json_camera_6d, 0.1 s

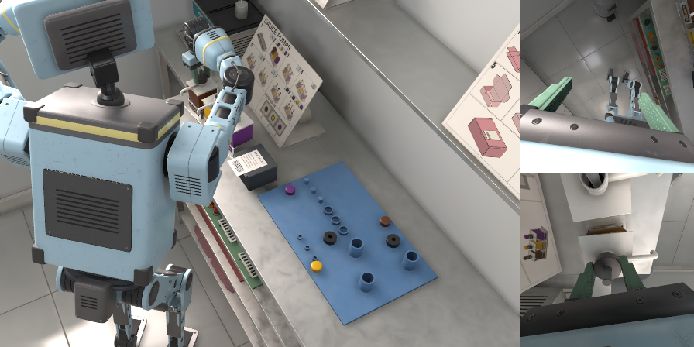R -211 -346 2154, 1 64 77, -76 50 -41, 40. L -575 -359 1839, -1 65 76, 97 18 -14, 110. Base. Camera 1578, 1 -65 -76
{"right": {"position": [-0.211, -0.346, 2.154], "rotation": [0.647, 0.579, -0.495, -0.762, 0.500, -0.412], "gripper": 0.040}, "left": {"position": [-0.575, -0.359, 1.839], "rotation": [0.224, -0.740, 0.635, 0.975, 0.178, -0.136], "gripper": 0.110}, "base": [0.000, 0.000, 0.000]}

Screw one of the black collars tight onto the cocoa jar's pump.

{"right": {"position": [-0.212, -0.345, 2.155], "rotation": [0.649, 0.575, -0.498, -0.761, 0.496, -0.418], "gripper": 0.035}, "left": {"position": [-0.576, -0.360, 1.839], "rotation": [0.224, -0.740, 0.635, 0.975, 0.178, -0.136], "gripper": 0.110}, "base": [0.000, 0.000, 0.000]}
